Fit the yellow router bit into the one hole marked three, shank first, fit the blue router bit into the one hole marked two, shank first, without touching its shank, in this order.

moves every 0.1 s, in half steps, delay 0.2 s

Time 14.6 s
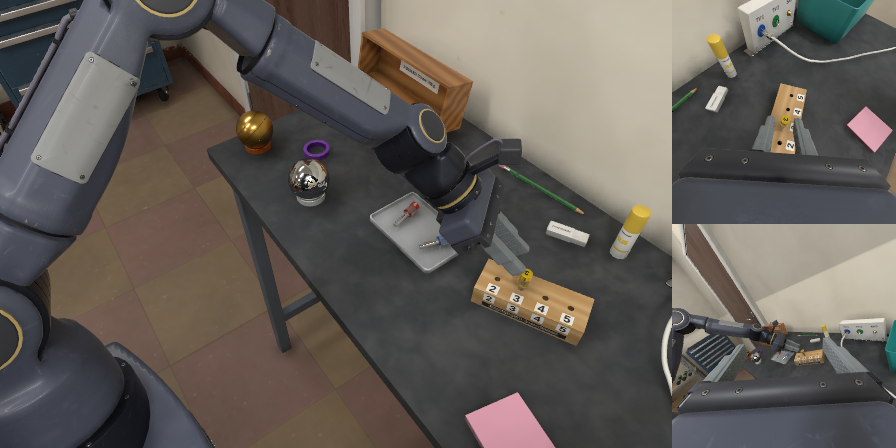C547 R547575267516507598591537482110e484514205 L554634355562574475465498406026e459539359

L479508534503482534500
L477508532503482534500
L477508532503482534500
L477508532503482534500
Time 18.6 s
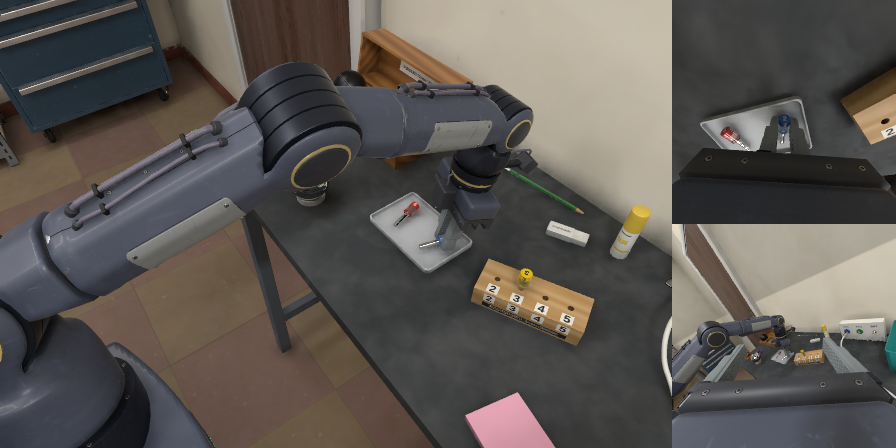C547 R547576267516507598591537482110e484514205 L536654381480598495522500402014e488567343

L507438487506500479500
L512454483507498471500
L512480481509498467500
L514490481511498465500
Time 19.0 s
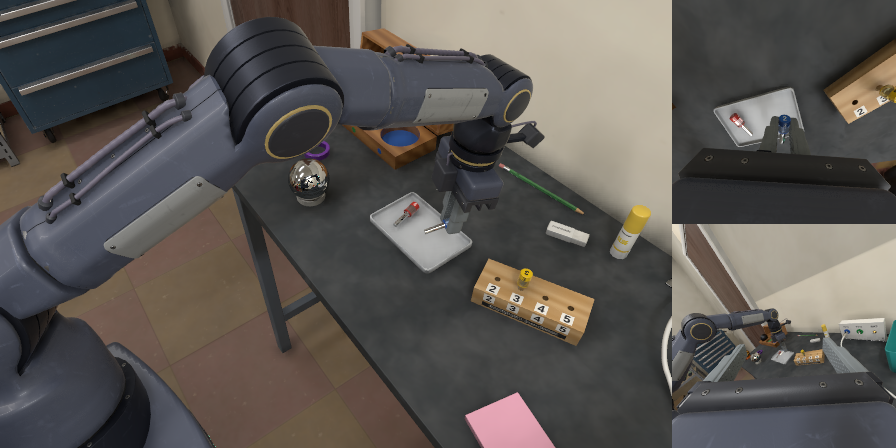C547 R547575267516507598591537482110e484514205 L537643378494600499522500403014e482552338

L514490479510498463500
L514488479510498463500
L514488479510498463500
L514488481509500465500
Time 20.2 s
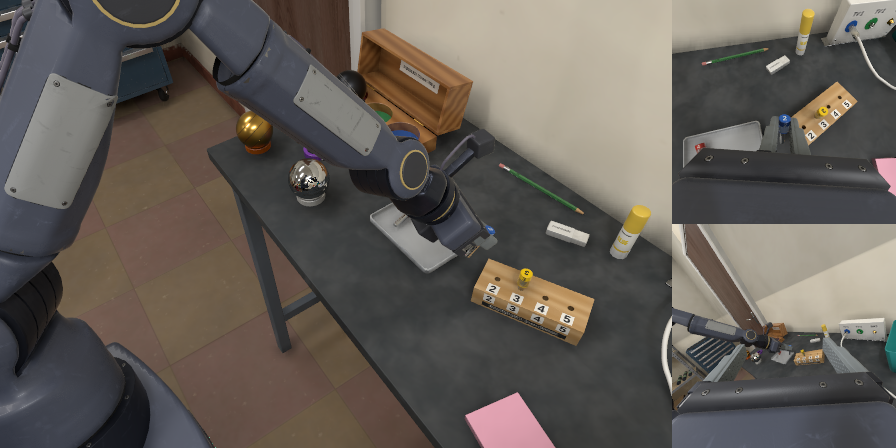C547 R547575267516507598591537482110e484514205 L547636365566572520527502404014e461532346

L512480479510500463500e499530548
L512480479510500463500
L510484479509498465500
L508498481507498469500
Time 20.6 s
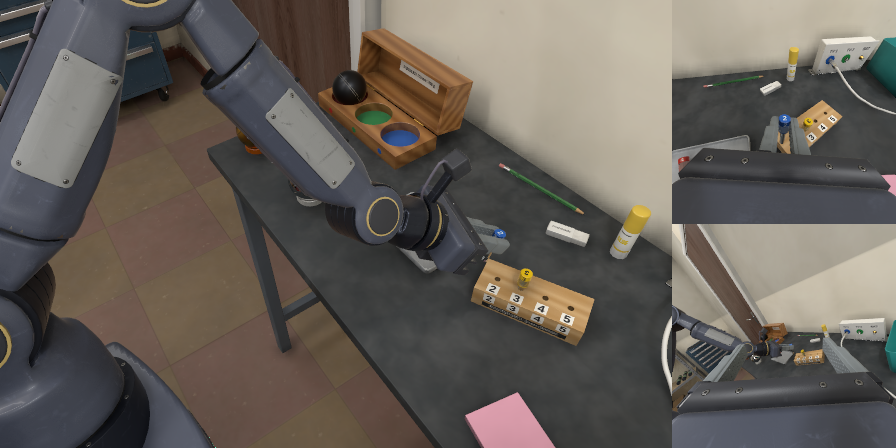C547 R547575267516507598591537482110e484514205 L550632360583549525528501404014e460538357

L505512485506500475500
L501520494
L500524498502500496500
L498516498
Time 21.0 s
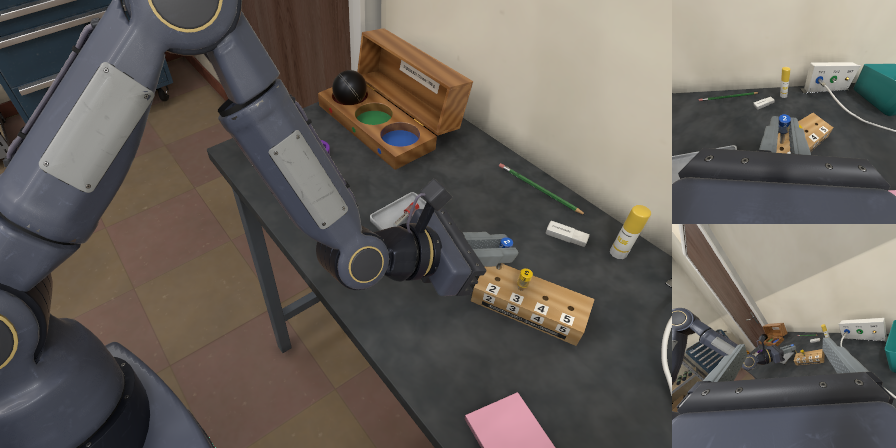C547 R547576267516507598591537482110e484514205 L552634357590534527529500404014e465546361

hold
hold
hold
hold
hold
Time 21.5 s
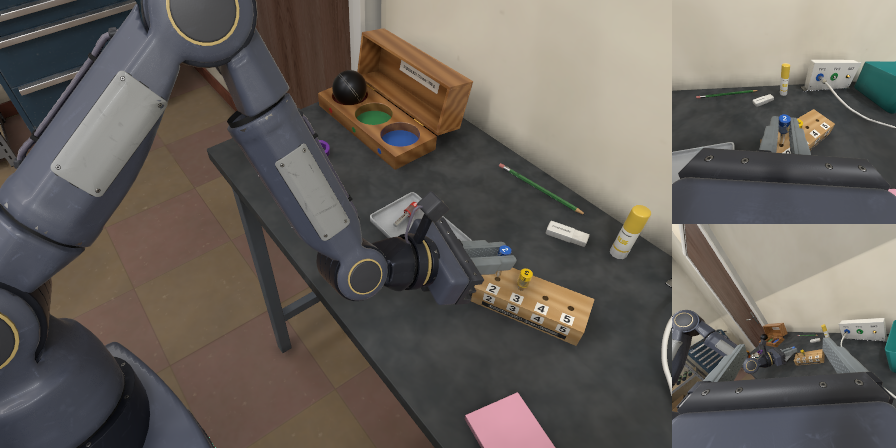C547 R547575267516507598591537482110e484514205 L552636357590533528529500404014e466548362

hold
L500500500
L500504502
L500508500
L498510500
L498510500
L498508500
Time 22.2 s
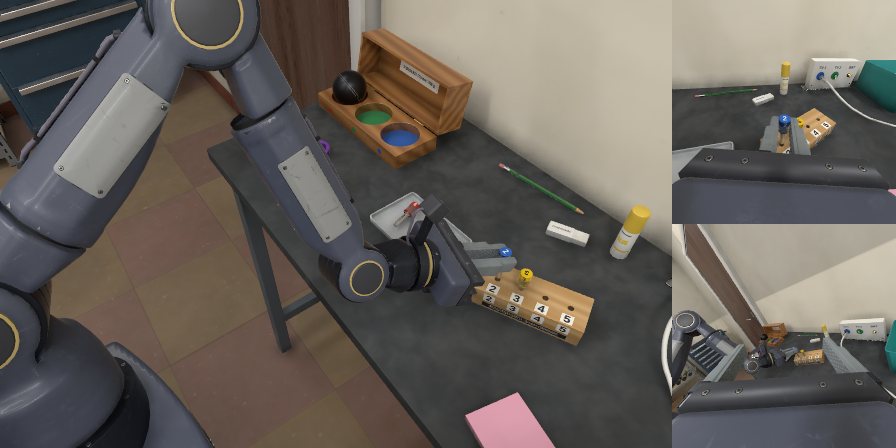C547 R547575267516507598591537482110e484514205 L552638357590533527529500404014e467550362

L498508500
L498508500
L498510500
L498508500
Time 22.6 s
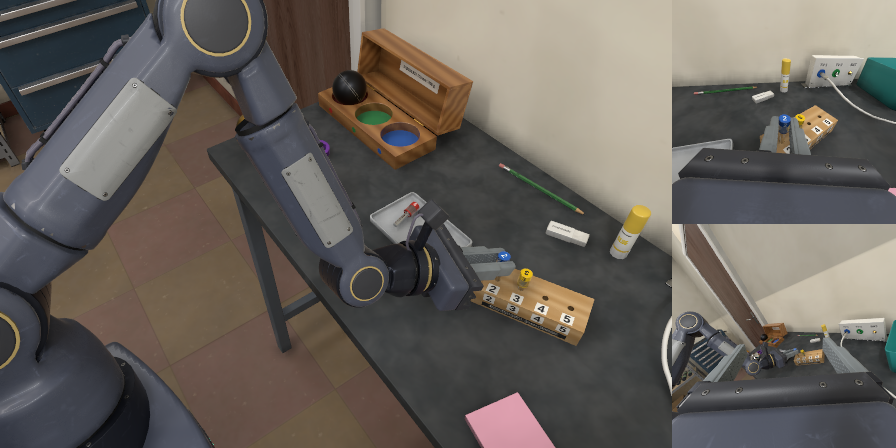C547 R547575267516507598591537482110e484514205 L552640357590533528529500404014e468552363

L498508500e501514510
L498508500e498518516
L498510500e498518516
L498508500
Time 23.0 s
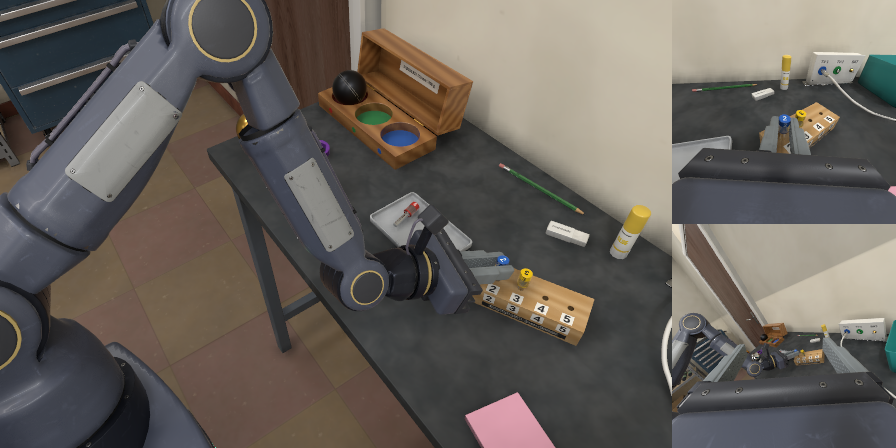C547 R547575267516507598591537482110e484514205 L552642357590533528529500404014e469555365

L498506500
L498504500
hold
hold
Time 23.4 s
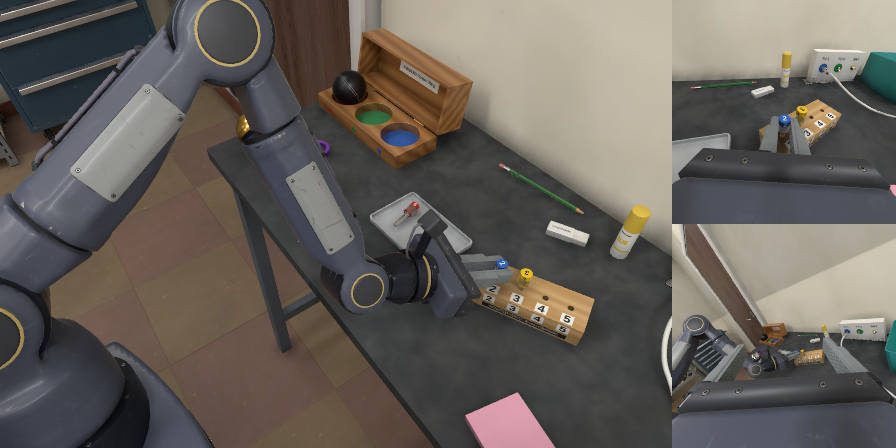C547 R547575267516507598591537482110e484514205 L552644357590533528529500404014e469557366

L496500500500500500512
hold
hold
hold
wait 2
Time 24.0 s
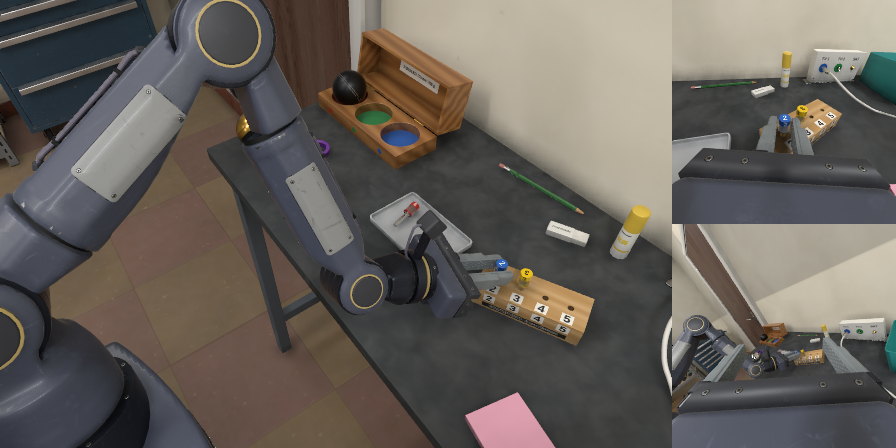C547 R547575267516507598591537482110e484514205 L552644357590533528529500404026e469557366

L496492498
L489478495
L477460492
L463442490
L452434485500500500533
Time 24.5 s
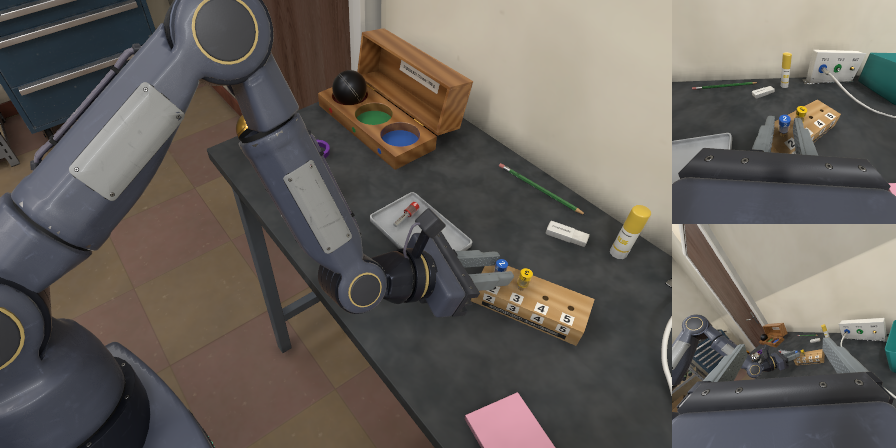C547 R547575267516507598591537482110e484514205 L550641357590533528529500404026e466553366

L442432482e450434485
L436438480e448438483
L442450484e452450485
L456462486
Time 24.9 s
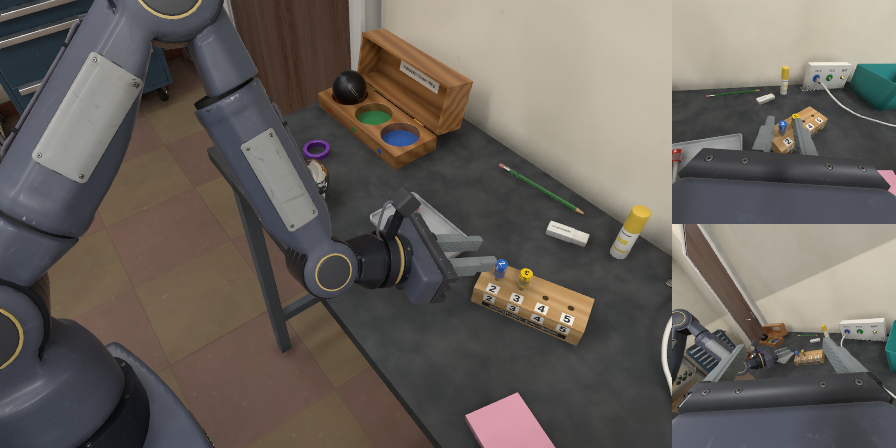C547 R547575267516507598591537482110e484514205 L539627353590533528529500404032e455539363

L469470491
L479480494
L490492497
hold
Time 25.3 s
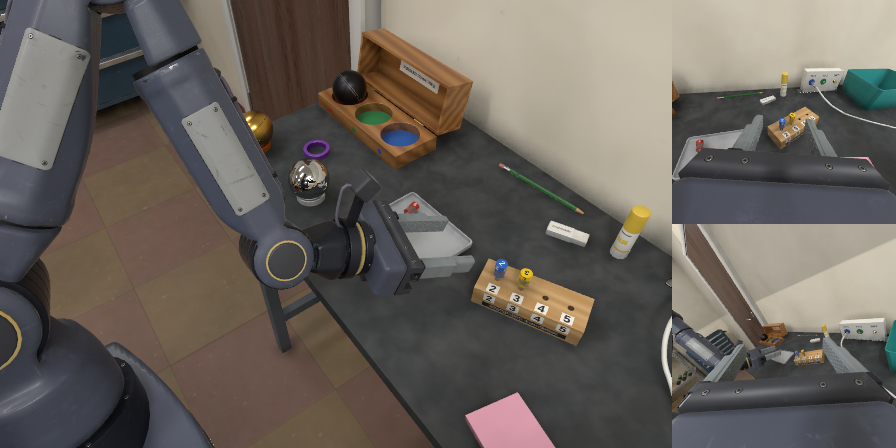C547 R547575267516507598591537482110e484514205 L531620351590533528529500404059e448533361

hold
hold
hold
hold
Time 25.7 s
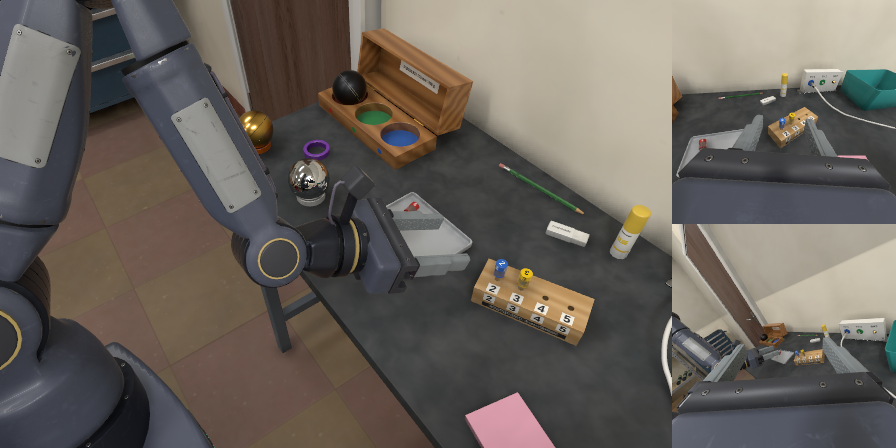C547 R547575267516507598591537482110e484514205 L530619351590533528529500404059e448532361

hold
hold
hold
hold
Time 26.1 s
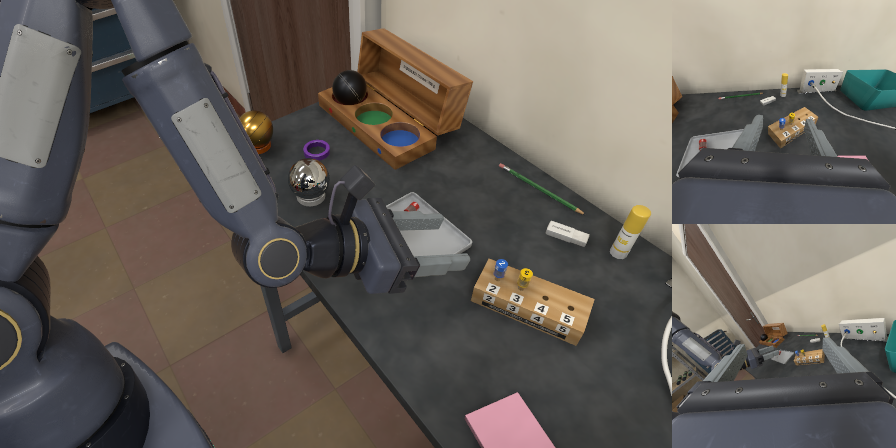C547 R547575267516507598591537482110e484514205 L530619351590533528529500404059e448532361

hold
hold
hold
hold
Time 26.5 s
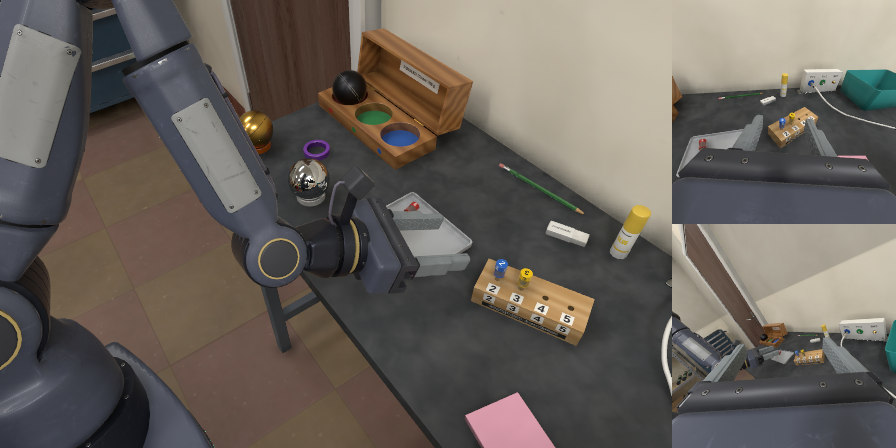C547 R547575267516507598591537482110e484514205 L530619351590533528529500404059e448532361

done
